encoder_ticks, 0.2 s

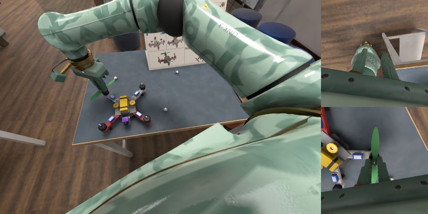R joints 109 -1 -106 68 133 -95 -38, 529 44 81, 0 0 -100, 74 68 0, 14. L joints 83 87 -65 124 134 -120 -54, 375 404 122, 0 0 -100, 75 -67 0, 33. Torso joints 277. Base. Head -29 60. Camera 150 -31 435, 44 -24 -87, -48 -88 0
3289,2031,845,2819,3565,973,1621,14,2989,3034,1307,3455,3573,686,1433,33,277,0,0,2048,1724,2732

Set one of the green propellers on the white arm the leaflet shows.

3282,2032,843,2820,3555,979,1620,7,2989,3033,1307,3455,3574,685,1434,33,277,0,0,2048,1725,2732
